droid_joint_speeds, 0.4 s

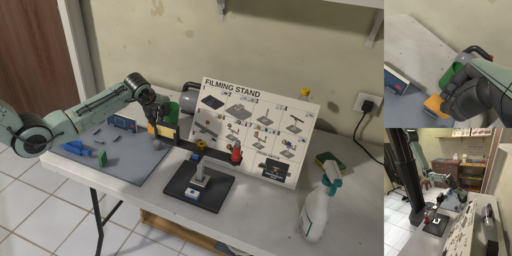R joints 19 26 74 16 -67 -27, 724 -154 93, 0 0 -100, 100 10 0, 0, tips 20 47 148, 30 65 150, 8 64 150, -13 49 73. Torso joints 673. Camera -86 -783 862, 68 39 -62, 51 -86 2

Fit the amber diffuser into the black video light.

[0.07, 0.07, 0.54, -0.01, -0.61, 0.11, 1.00, 0.000, 0.000, 0.000, 0.000, 0.000, 0.000, 0.000, 0.000, 0.000, 0.000, 0.002, -0.007, 0.000]
